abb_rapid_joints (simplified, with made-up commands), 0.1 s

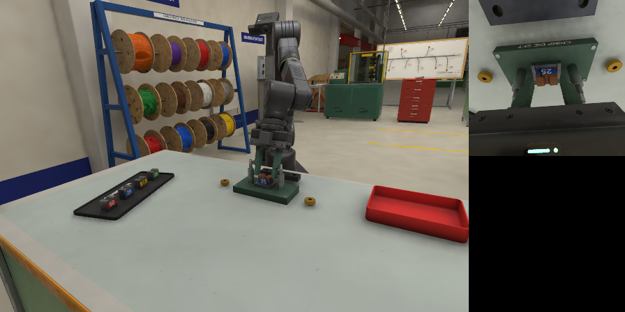R joints 7 25 91 -14 47 39, 553 -167 981, 26 -21 -94, 62 79 -1, 44. Torso joints 391. Base. Camera 1241 -298 1257, -95 6 -30, 8 100 -5
MoveAbsJ [7.3,25.1,91.2,-14.1,47.3,39.0], v10, fine, tool0;
g_MoveTo 43.7;
Set_torso [390.8];
Set_base [0.0,0.0,0.0];

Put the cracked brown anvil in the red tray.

MoveAbsJ [7.3,25.9,91.9,-14.4,45.9,39.4], v80, fine, tool0;
Set_base [0.1,0.2,0.0];
